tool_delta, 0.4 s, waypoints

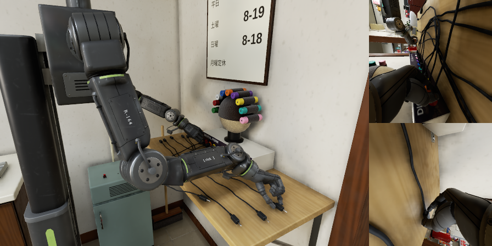R 278 430 538, 32 73 -61, 89 0 46, 10, tips 13 24 105, 13 56 106, 5 36 62, -8 34 55, -17 33 50. L 76 406 986, 61 74 29, -44 1 90, 3, tips 14 -28 105, 13 -50 106, 6 -37 56, -8 -35 49, -18 -34 45. Base. Camera 444, -1 29 96, 100 2 0

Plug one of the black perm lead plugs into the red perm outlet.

R500500500t500500500i500500500m500500500l499499500 L495503503500499501497t499491497i501508497m500500499r500499499l500499500 B500500500
